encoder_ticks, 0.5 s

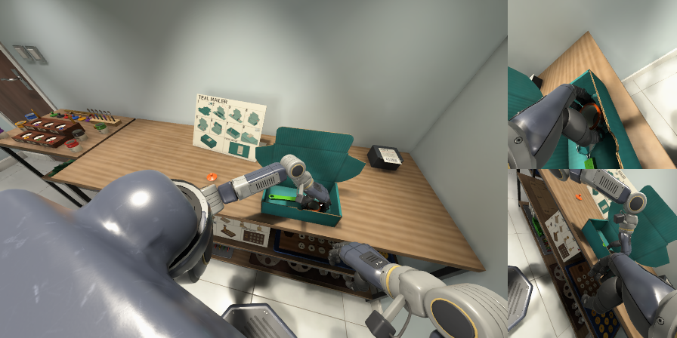R joints 22 21 -46 126 38 -103 -16, 338 -25 141, 0 0 -100, 44 90 0, 40, tips 15 20 124, 21 75 125, 4 74 125, -13 75 121, -27 77 110. L joints 47 47 -71 85 63 -67 -31, 528 138 46, 1 -1 -100, -58 81 -1, 52, tips 15 -12 124, 21 -78 125, 4 -78 126, -12 -70 122, -27 -73 109. Torso joints 575. Base. Head 43 45. Camera 93 57 640, 52 49 -70, 69 -73 0
2297,2289,1525,3480,2480,871,1864,40,15,20,124,21,75,125,4,74,125,-13,75,121,-27,77,110,2584,2583,1241,3012,2764,1286,1695,52,15,-12,124,21,-78,125,4,-78,126,-12,-70,122,-27,-73,109,575,0,0,2048,2541,2556

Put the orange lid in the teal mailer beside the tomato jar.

2297,2289,1525,3480,2480,871,1863,40,15,19,124,21,75,125,4,74,125,-13,75,121,-27,77,110,2584,2583,1241,3012,2764,1286,1695,64,15,-7,124,21,-86,125,4,-86,126,-12,-87,122,-27,-86,109,575,0,0,2048,2540,2556
